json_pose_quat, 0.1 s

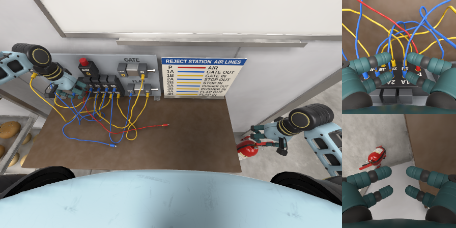R 288 -386 131, 0 0 -100, 29 96 0, 20, tips 19 -18 109, 19 18 109, -19 18 109, -19 -18 109. L 465 436 183, 1 -6 -100, 11 99 -6, 20, tips 19 18 109, 19 -18 109, -19 -18 109, -19 19 109. Base. Head 1 62. Camera 117 1 673, 47 1 -88, 2 -100 0
{"right": {"position": [0.288, -0.386, 0.131], "rotation": [0.001, -0.147, -0.989, -0.001], "gripper": 0.020, "thumb": [0.019, -0.018, 0.109], "index": [0.019, 0.018, 0.109], "middle": [-0.019, 0.018, 0.109], "ring": [-0.019, -0.018, 0.109]}, "left": {"position": [0.465, 0.436, 0.183], "rotation": [0.005, 0.054, 0.998, -0.031], "gripper": 0.020, "thumb": [0.019, 0.018, 0.109], "index": [0.019, -0.018, 0.109], "middle": [-0.019, -0.018, 0.109], "ring": [-0.019, 0.019, 0.109]}, "base": [0.000, 0.000, 0.000], "head": [0.022, 1.079]}

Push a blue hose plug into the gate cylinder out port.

{"right": {"position": [0.288, -0.385, 0.131]}, "left": {"position": [0.398, 0.417, 0.171], "rotation": [-0.005, 0.232, 0.972, -0.027], "thumb": [0.019, 0.018, 0.110], "middle": [-0.019, -0.019, 0.109], "ring": [-0.019, 0.019, 0.110]}}
